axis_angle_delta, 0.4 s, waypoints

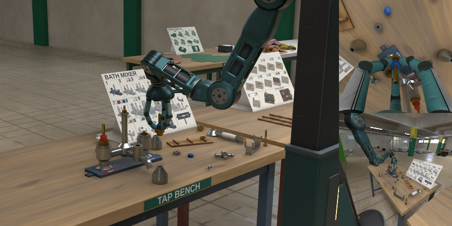R 475 75 995, 0 0 -100, -44 90 0, 19, tips 0 -16 152, 16 9 153, -16 9 153. Base. Camera -799 1283 1465, 69 -68 -24, -70 -71 1

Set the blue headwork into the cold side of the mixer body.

position: 4.2 3.3 2.0; rotation: 0.01 -0.05 -1.00 2.1; gripper: 0.4; thumb: 0.0 1.7 -0.8; index: -2.1 -1.2 -1.3; middle: 2.2 -1.3 -1.4
base: 0.0 0.0 0.0
